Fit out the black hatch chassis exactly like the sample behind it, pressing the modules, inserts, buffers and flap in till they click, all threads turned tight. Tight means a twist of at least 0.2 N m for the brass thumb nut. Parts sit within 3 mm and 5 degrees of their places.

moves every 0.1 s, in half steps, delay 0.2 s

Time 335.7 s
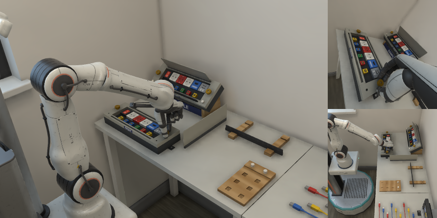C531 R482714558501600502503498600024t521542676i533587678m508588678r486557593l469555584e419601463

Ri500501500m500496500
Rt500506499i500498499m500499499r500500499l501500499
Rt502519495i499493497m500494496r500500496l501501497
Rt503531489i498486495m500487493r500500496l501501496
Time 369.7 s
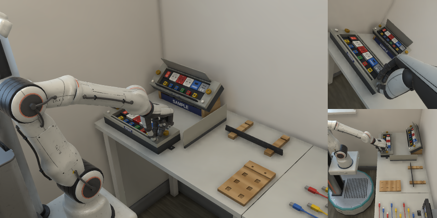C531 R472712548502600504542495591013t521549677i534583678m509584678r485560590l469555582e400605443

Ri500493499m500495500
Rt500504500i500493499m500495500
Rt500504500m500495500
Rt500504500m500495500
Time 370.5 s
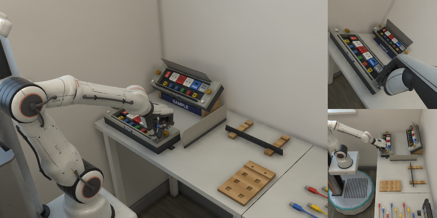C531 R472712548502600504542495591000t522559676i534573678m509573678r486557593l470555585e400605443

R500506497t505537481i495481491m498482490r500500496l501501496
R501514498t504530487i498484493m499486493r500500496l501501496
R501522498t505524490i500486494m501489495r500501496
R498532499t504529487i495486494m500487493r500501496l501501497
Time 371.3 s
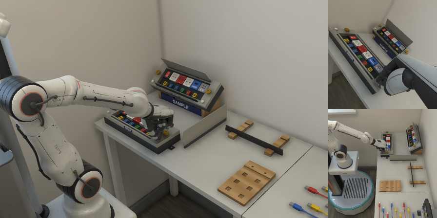C531 R473713548503600505542494590000t522562675i531573678m511571677r486558583l470557575e401604444

Ri498474487r499502498l500501498
R497540500t507543476i495476488m498480487
R497522503t504529485i495486493m499489492r500500502l500500502
R497504503t501500498i499505499m500508499r500498509l501499504
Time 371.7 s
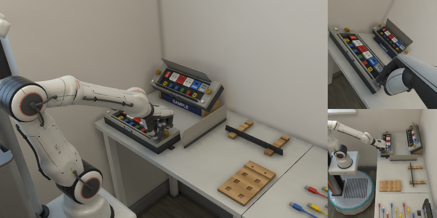C531 R473713548503600505542494590000t522564674i534572677m508570676r486560580l469559572e401604444

R499494502t500480502i501516501m501519501r500498507l501497509
R499484502t500477503i502516501m501520503l500498505
R503472500i501513501m501513502r500500503
R511468499500502500500l501500502
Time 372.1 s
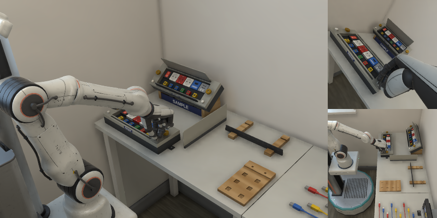C531 R472712548502600504542495591018t521548675i534586678m508588677r486558588l469556580e400605443

R536468502500504500500r500500503
R561470503500506500500r500500503l501500502
R591476502499508502500r500500503l500500503
R612482502499510502500r500500503
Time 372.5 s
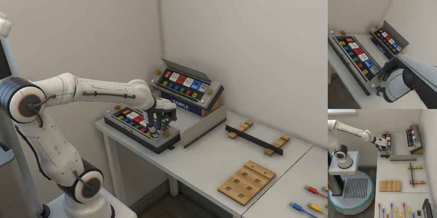C531 R482704549502600504545495589030t521540676i534592678m509592677r486557592l470556582e401604446

R622488503497512500500
R625494503498512499500
R626498504498514499500
R626500504498514499500
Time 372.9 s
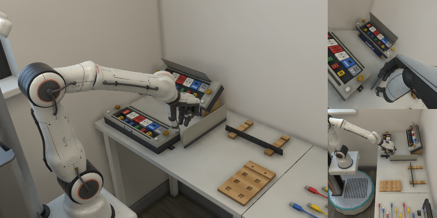C531 R505702550501600503552498586030t521540676i534592678m509592677r486557594l469556585e414601460

R625500503500514497500
R623502501500514497500
R625504503498514496500
R622508506500514497500
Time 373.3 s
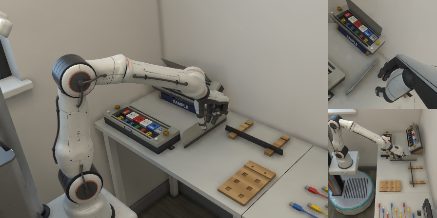C531 R533702550500600501560499580030t521540676i534592678m509592677r486557594l469556585e434603471

R621514504500514497500
R616522503500512497500
R598526503500510497500
R575526502500508497500
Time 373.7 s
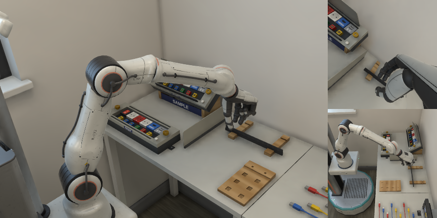C531 R560705552499600500567501574030t521540676i534592678m509592677r486557594l469556585e454611479

R550524501
R530524502501504496500
R513522503
R503516503
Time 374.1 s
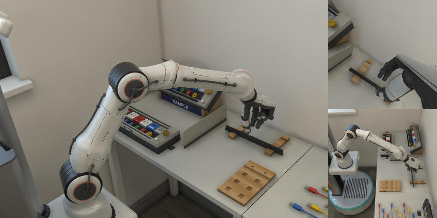C531 R572712552498600500570501571030t521540676i534592678m509592677r486557594l469556585e464618483

R500508500
hold
hold
hold
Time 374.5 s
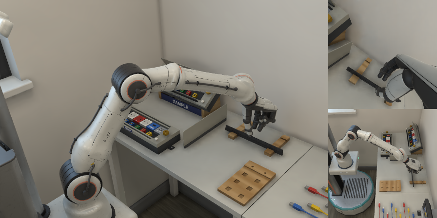C531 R573714552500600500571500571030t521540676i534592678m509592677r486557594l469556585e465618483

hold
R497498500
R496498499
hold
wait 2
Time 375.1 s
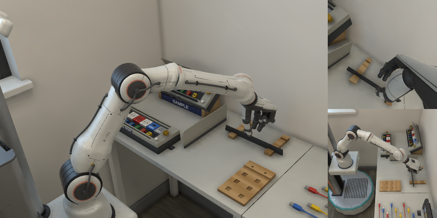C531 R573714552500600500571500571030t521540676i534592678m509592677r486557594l469556585e464618483

R496524499t500505500i500494500m500496500
R496546499
R496544499t500504500i499494499m500496500
R498524499t500504500i499494499m500496500
R498508499t500504500i500495500m500496500
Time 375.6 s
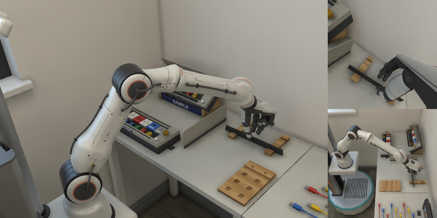C531 R573721552500600500571501571022t521545676i534587678m509588677r486557594l469556585e466619484

Rt500504500m500496500
Rt500504500i500496500m500496500
R498498499t500504500i500495500m500496500
Rt500504500i500495500m500496500
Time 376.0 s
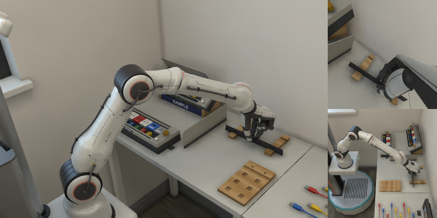C531 R572723552500600500571500571011t521550676i534580678m509583678r486557594l469556585e466620484

Rt500504500i500495500m500496500
Rt500504500i500498500m500496500
Rt500499500i499500500m500496500
Rt500501499i499498499m500499500
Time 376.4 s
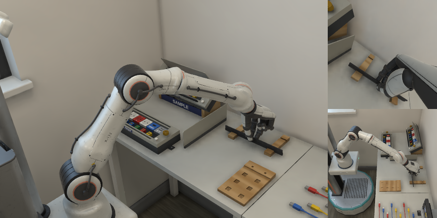C531 R573723552500600500571500571002t521553677i534576679m509578678r486557594l469556585e466620484

Rt501509497i499494498m500498498r500500498l501500499
Rt501518495i498491497m499495497r500500496l501501496
Rt502523493i497488496m499492496r500500496
Rt502520493r500500496l501501496
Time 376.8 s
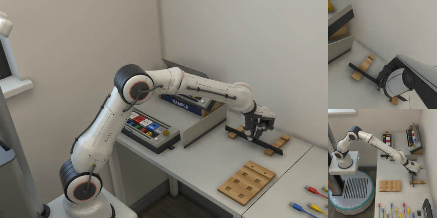C531 R573723552500600500571500571000t522554676i534576678m509576677r486557593l470556584e466620484

Ri497487495m500491496r500500496l501501497
Rr500501496l501501497
Rr500501496l500501497
hold
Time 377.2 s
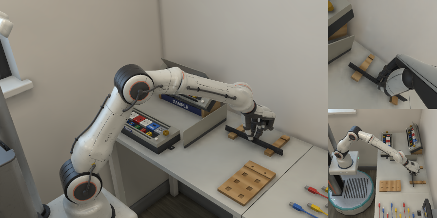C531 R573723552500600500571500571000t521556676i533576679m509576677r486558587l470557579e466620484

Rr500501496l500501497
hold
R497496497r499501496l500501497
R498482499
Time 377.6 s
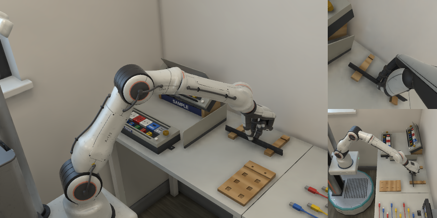C531 R573723552500600500571500571000t521556676i533576679m509576677r486559583l470559575e466620484

R498462499r499502498
R498436499
R496416499
R480400504
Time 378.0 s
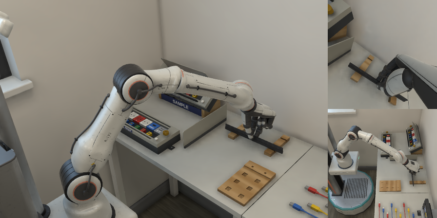C531 R572715552500600500571500571000t521556676i533575679m509576677r485560580l469560573e464618483

R458400509497500500500
R420436515496500502500
R385476522495500503500
R369498526493500502500
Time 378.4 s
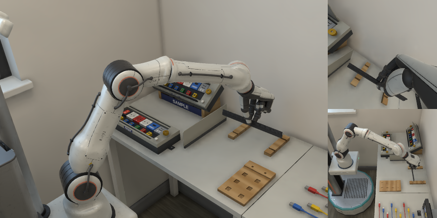C531 R566697553500600499571500570000t521556676i533575679m509576677r485561580l469560573e453611480

R369500526493500502500
R369502526493500505500
R370502527493500505500
R367500528493500505500
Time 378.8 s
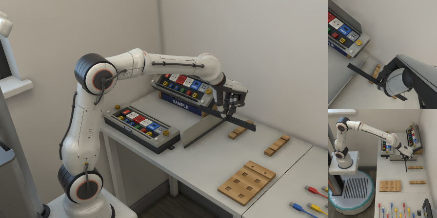C531 R538696558500600495572504570000t521556676i533575679m509576677r485561580l469560573e435604475

R369500526493500505500
R370502525495498506500
R369502526495498506500
R369500526493500505500
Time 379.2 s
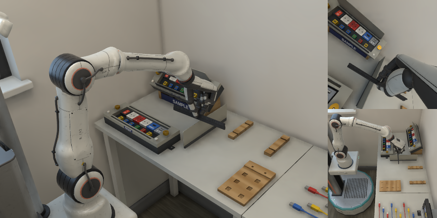C531 R510697564498600491572508569000t521556676i533575679m509576677r485561580l469560573e423602468

R369502526493500505500
R369502526495500506500
R371502526495500506500
R371500526495500506500
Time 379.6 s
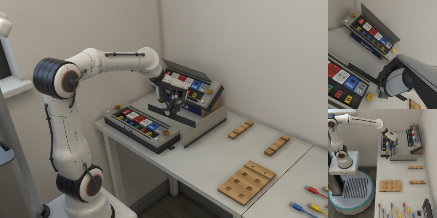C531 R481697569497599487572511569000t521556676i533575679m509576677r485561580l469560573e417601462

R373502524493500505500
R387504521
R405510518496498505500
R440522511
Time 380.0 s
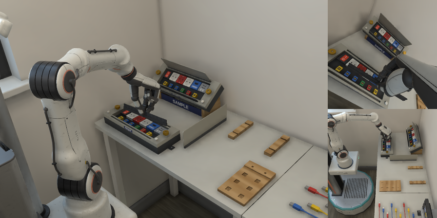C531 R451697575496599483572514567000t521556676i533575679m509576677r485561580l469560573e417601461

R475532505
R493532499499500504500
R498522499
R501510498
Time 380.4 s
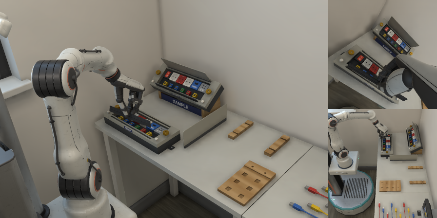C531 R443702577495598482572516568000t521556676i533575679m509576677r485561580l469560573e417601464

hold
R500500497502500501500
hold
hold
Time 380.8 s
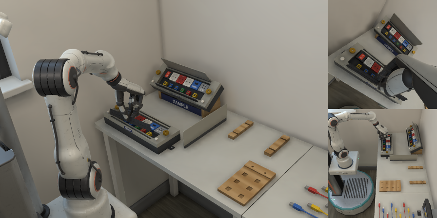C531 R443704577494598481572517568000t521556676i533575679m509576677r485561580l469560573e417601465

hold
hold
R503498497
hold
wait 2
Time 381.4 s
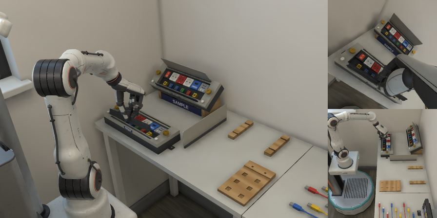C531 R443704576494598482572517568000t521556676i533575679m509576677r485561580l469560573e417601465

R500512500498504499500
R500524503497506497500
R499524502
R500514500
R504506501500500500500
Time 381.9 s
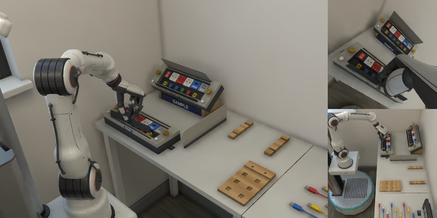C531 R443707577495598481574517566000t521556676i533575679m509576677r485561580l469560573e417601468

R507504504t501518494i498489496m499490495
R507502504
R506502502501500498500
R497504500507500492500
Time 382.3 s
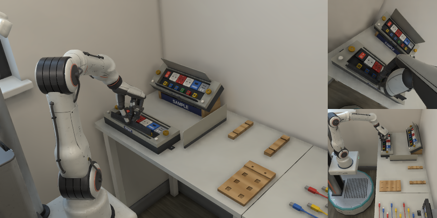C531 R444709578494598480574517565000t521556676i534575678m509576678r485561580l469560573e418602470

R487506497513500488500
R481504494517498486500
R483504496517498486500
R490508496514498493500
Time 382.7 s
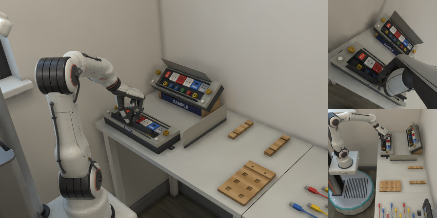C531 R442711578502599489574506567000t521556676i534575678m509576678r485561580l469560573e417601466

R498510496510500504500
R501510496508500507500
R504508495506500508500t503519493
R503506497
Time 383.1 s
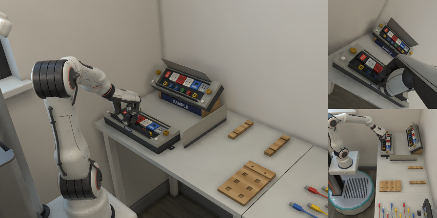C531 R442713578504600497574500567000t521556676i534575678m509576677r485561580l469560573e417601462

hold
hold
hold
Rt501510497i499495498m499495498
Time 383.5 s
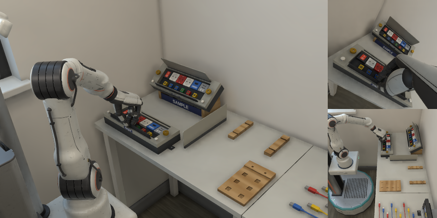C531 R442714578501600499574500567000t521556676i534575678m509576677r485561580l469560573e417601461

Rt499500500i500499500m500499500
Rt500499500i500501500m500501500
Rt500499500i500502500m500502500
R501500498t501499500i500502500m500502500
Rt501498500i500503500m500503500
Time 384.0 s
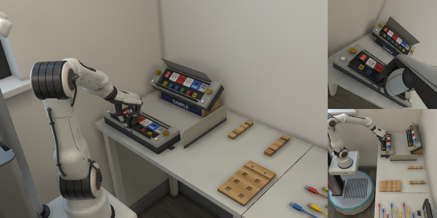C531 R442714578501600499574500567003t520553677i534577679m509578678r485561580l469560573e417601461

Rt501492500i499510500m500508500r500500504l501497503
Rt500487500i499515500m500513500r500498505l500498504
Rt500490500i500511500r501496506l501497508
Rt500495500r500498507l500499505
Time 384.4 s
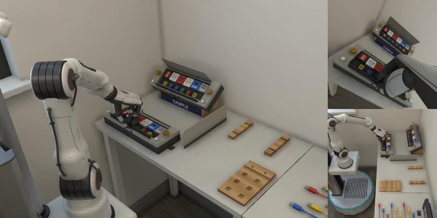C531 R442714578501600499574500567020t521546677i534587679m509587678r486560583l469557575e417601461

Ri500501499r500499506
Rr500501505l501500502
Rr500500503l501500502
Rr500500503l501500502
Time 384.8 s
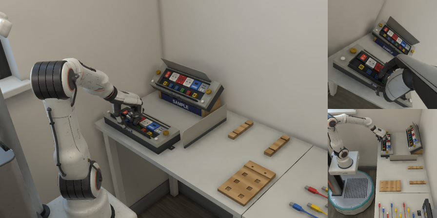C531 R442714578501600498574500567030t521540677i534592678m509592678r486557592l469556582e417601461

Rl500500502
R500498497
R500494497l501499502
R501492498
R501482498
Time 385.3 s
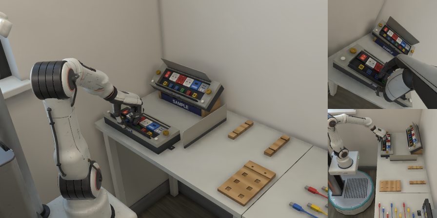C531 R442713578501600498574500567030t521540677i534592678m509592678r486557594l470555585e417601461

R501468498
R501458498
R504460498500504500500
R521464497500512500500
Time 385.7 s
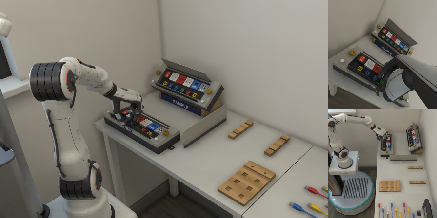C531 R442707578501600499574500567030t521540677i534592678m509592678r486557594l470555585e417601458

R547466498500520500500
R575468499500532500500
R598474498500546500500
R615480496500556500500
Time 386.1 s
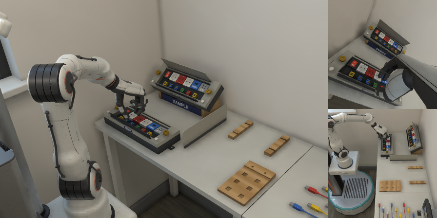C531 R451700578500600499584500555030t521540677i534592678m509592678r486557594l470555585e416601459

R623488496498562499500
R623494496500566497500
R626498496500568497500
R623498496498568496500
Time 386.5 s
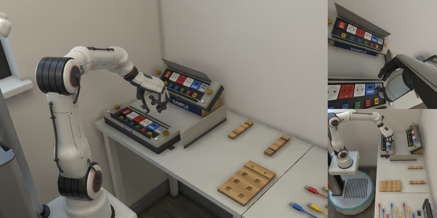C531 R477697577499600500599501511030t521540677i534592678m509592678r486557594l470555585e420602473

R626500496498568496500
R623500496498566496500
R622502495498562496500
R610504495500554497500
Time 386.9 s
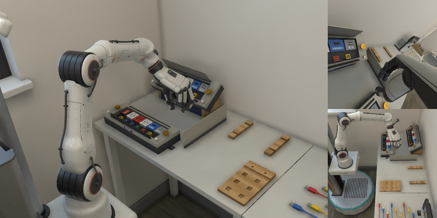C531 R504696577499600500592501461030t521540677i534592678m509592678r486557594l470555585e431608493

R590508497500540497500
R569510497500528497500
R548512497500520497500
R530512497500512497500
